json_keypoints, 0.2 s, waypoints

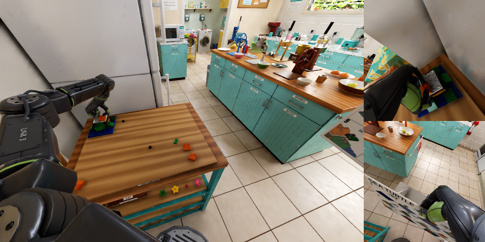R 478 -503 1289, 7 41 -91, 54 -78 -32, 0, tips 15 41 125, 19 53 126, 4 54 126, -13 52 122, -27 52 109. L 409 671 919, 5 -1 -100, 65 -76 4, 11, tips 18 -28 107, 19 -64 108, 7 -45 63, -10 -43 56, -22 -42 51. Base. Head 24 41. Camera 99 33 1361, 69 30 -66, 40 -92 0
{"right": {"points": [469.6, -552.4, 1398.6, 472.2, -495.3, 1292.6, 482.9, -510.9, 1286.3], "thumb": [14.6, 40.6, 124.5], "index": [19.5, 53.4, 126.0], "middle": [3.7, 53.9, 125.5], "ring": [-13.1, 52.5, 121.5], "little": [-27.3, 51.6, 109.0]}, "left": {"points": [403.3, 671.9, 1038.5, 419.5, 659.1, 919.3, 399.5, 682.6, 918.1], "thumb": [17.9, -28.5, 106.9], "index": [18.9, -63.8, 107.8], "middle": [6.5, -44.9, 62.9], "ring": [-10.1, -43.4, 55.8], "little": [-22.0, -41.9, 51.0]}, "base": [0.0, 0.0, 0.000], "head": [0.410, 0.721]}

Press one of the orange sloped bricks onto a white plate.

{"right": {"points": [469.4, -552.4, 1399.2, 472.0, -494.9, 1293.4, 482.9, -510.9, 1286.9], "thumb": [19.5, 60.6, 116.5], "index": [19.5, 38.8, 119.8], "middle": [4.1, 51.0, 124.7], "ring": [-12.8, 50.5, 120.7]}, "left": {"points": [404.2, 672.4, 1037.4, 416.4, 663.5, 917.9, 403.4, 678.7, 917.1], "thumb": [18.4, -39.0, 102.4], "index": [19.8, -53.2, 102.6], "middle": [6.5, -44.9, 62.8], "ring": [-10.2, -43.2, 56.1], "little": [-21.5, -41.4, 51.4]}, "base": [-0.1, -0.1, 0.000]}
